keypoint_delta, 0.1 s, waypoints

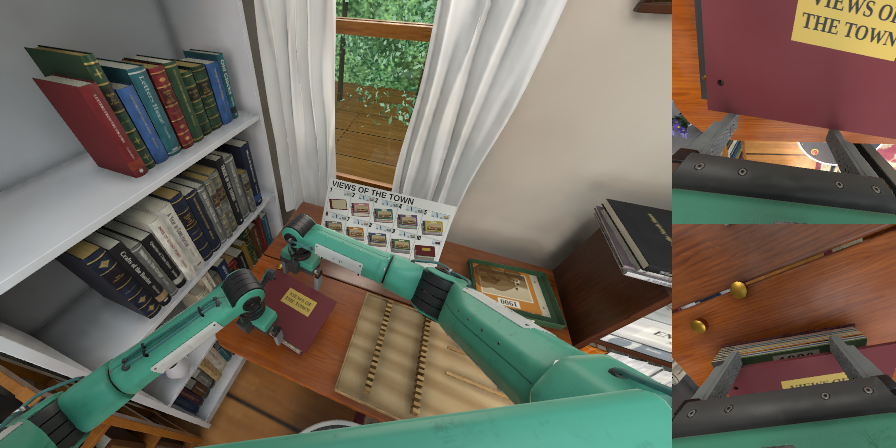R -97 700 445, -4 100 -7, 87 0 -50, 110. L -191 703 285, 0 100 1, 87 0 -50, 110. Base. Head -6 45. Camera 774, 1 71 70, 100 -2 0

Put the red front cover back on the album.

R475505505496500490497498492 L483500515503500507501500505 B500500500 E500501
